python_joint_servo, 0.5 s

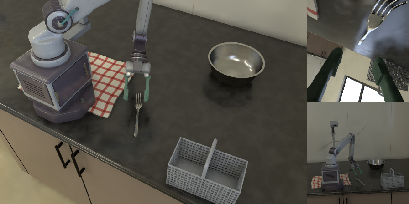R joints -50 65 126 -73 48 8, 269 85 77, 33 -71 -62, 88 46 -6, 54. Camera 652 -503 825, -32 59 -74, 88 48 1
arm.servo_j([-0.880, 1.128, 2.201, -1.272, 0.830, 0.148])
arm.gripper.move(0.054)

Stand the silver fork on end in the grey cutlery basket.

arm.servo_j([-0.860, 1.240, 2.148, -1.368, 0.825, 0.314])
